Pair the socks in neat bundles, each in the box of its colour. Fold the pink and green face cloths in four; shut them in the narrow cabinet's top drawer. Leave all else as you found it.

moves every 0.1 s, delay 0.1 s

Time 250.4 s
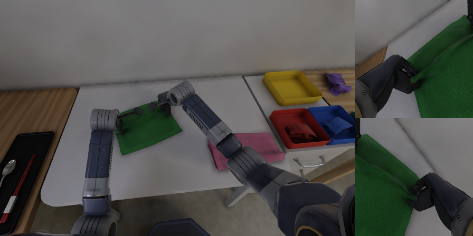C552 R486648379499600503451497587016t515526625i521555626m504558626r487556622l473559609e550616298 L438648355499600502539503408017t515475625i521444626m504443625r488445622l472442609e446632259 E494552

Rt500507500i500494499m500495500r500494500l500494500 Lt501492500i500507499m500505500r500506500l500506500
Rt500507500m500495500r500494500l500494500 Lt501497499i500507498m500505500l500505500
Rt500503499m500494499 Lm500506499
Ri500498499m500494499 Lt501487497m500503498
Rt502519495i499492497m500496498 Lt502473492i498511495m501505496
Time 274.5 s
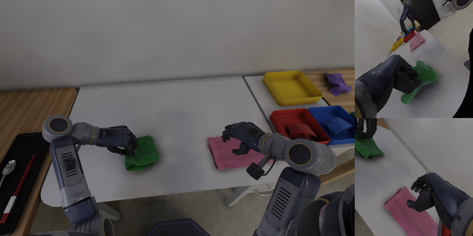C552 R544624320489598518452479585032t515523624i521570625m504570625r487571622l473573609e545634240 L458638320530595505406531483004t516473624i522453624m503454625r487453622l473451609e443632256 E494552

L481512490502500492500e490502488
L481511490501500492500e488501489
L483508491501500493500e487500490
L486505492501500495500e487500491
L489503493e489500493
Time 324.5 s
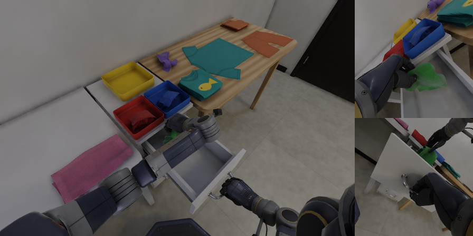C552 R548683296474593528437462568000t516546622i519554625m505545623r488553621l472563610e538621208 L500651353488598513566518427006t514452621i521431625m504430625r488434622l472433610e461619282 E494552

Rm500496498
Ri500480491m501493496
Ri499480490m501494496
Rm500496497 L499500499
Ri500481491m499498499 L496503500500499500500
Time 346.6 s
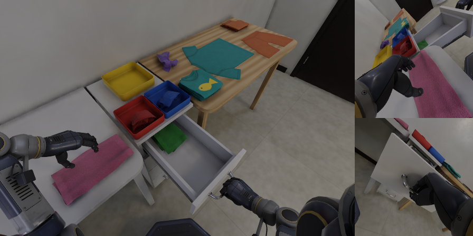C552 R548683297474593528437462568000t516546622i520554626m503544622r488550621l472561609e538622209 L420632314504600504428505430068t515495624i521411625m504412625r488411622l472409609e429632250 E494552

hold
L500504499
L499510499500501501500
L498515500499501501500
Rt508530483 L499519500499501501500
L499521500
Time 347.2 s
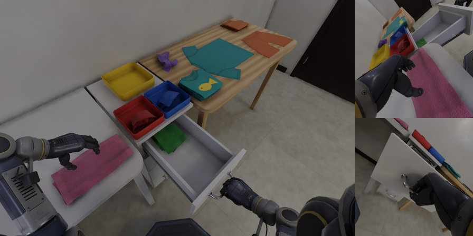C552 R548683297474593528437462568000t516546622i520554626m503544622r488550621l472561609e538622209 L419637314503600502428504431068t515495624i521411625m504411625r488411622l472409609e431632249 E494552

L499521499
L500518499500500501500
L500515499
L500512499
L500508499
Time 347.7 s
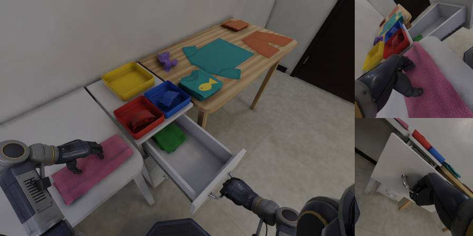C552 R548683297474593528437462568000t516546622i520554626m503544622r488550621l472561609e538622209 L419648314502600502427503431068t515495624i521411625m504411625r488411622l472409609e435633245 E494552

L500504499
hold
hold
Lt500494500i500507500m500505500r500505500l500505501
hold
Lm500505500r500505500l500505500
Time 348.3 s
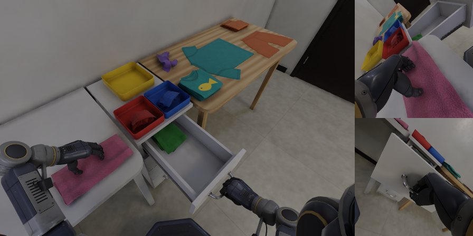C552 R547683297474593528437462568000t516546622i520554626m503544622r488550621l472561609e538622209 L419648314501600502427502431065t515494624i521414625m504414625r488413622l472412610e436634245 E494552

Lt500494500i500506500m500505500r500505500l500503499
Lt500494500i500506500m500505500r500505500l500503500
Lt500493500m500505500r500505500l500505500
Li500505500m500505500r500505500l500505500
Li500505500m500505500r500505500l500504500
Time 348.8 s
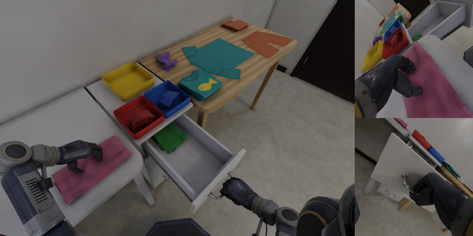C552 R548683297474593528437462568000t516546622i520554626m503544622r488550621l472561609e538622209 L419648314501600502427502431055t514491624i521421625m504420625r488421622l472420609e436634245 E494552

Lt501494500m500505500r500505500l500505500
Lt501494500i500504500m500504500r500505500l500505500
Li500504500m500504500r500505500l500505500
Lt501494500i500504500m500504500r500505500l500505500
Lt501494500i500504500m500504500r500505500l500505500
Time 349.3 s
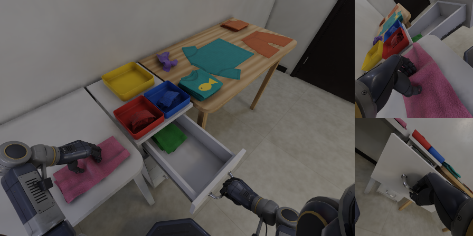C552 R548683297474593528437462568000t516546622i520554626m503544622r488550621l472561609e538622209 L419648314501600502427502431046t514488624i521426625m504427625r488429622l472427609e436634245 E494552

Li500504500m500504500r500505500l500505500
Lt500494501i500504501m500504501r500505500l500505500
Lt500494501i500504501m500504501r500505500l500505500
Li500505500m500504500r500505500l500505500
Lt501493500i500508499m500505500r500505500l500506500
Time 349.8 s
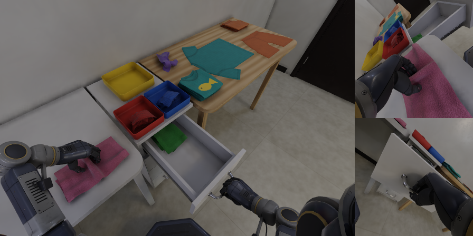C552 R547683297474593528437462568000t516546622i520554626m503544622r488550621l472561609e538622209 L419648314501600502427502431037t514484625i521431626m504432626r488436622l472435609e436634245 E494552

Lt501492500i500508500m500505500r500505500l500506500
Lt501492500i500506500m500505500r500506500l500506500
Lt501491500i500507500m500505500r500506500l500506500
Lt501496499i500508499m500505500r500506500l501506500
Li500508499m500505500r500506499l501506500
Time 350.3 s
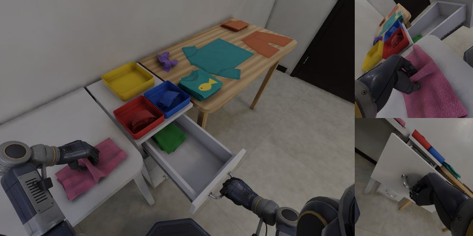C552 R547683297474593528437462568000t516546622i520554626m503544622r488550621l472561609e538622209 L419648314501600502427502431025t514479625i521439626m504439625r488445622l472444609e436634245 E494552

Li500508499m500505500r500506499l500506500
Li500507499m500505500r500506500
Li500506499m500504500
Li500506499m500504500
Lm500504500
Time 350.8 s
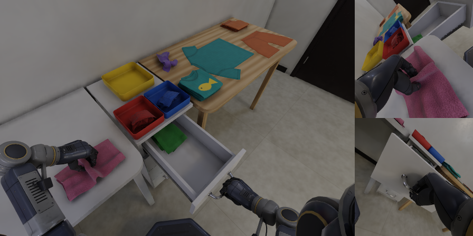C552 R547683297474593528437462568000t516546622i520554626m503544622r488550621l472561609e538622209 L419648314501600502427503431017t515480624i521449625m504447625r488453622l472451610e436634245 E494552

Rt508531482r500497499l501496499 Li500504499m500504500
Lm500504500
Lt500494500i499500500m500502500
Lt501481497i499506498m500502499
Rm502495497r501496498l501497499 Lt503468491i498513494m501505497
Lt505459484i498519490m501510495
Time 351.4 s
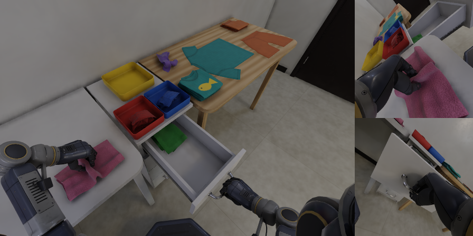C552 R547683297474593528437462568000t516546622i520554626m503544622r488551621l472562609e538622209 L419648314501600502427502431012t514478624i521452625m504450625r488453622l472451609e436634245 E494552

Rm500497498
Rt502528484m498496497l505497499 Lt504463485i496519490
Lm502511495
Rt504528485r501495498l504498499 Lt505463485
Rm501496498l501500500 L500504499499500499500m501512495
